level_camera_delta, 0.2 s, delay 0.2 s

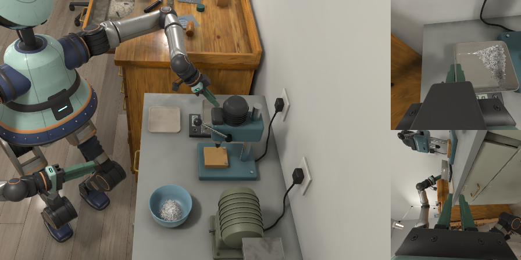R -274 1019 731, 80 22 56, -17 98 -13, 16. L 147 1010 1048, 64 77 -2, 2 -3 -100, 2. Camera 1075, 5 74 67, 100 -7 0

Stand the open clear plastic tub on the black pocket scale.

R500500500 L500507500500500500498
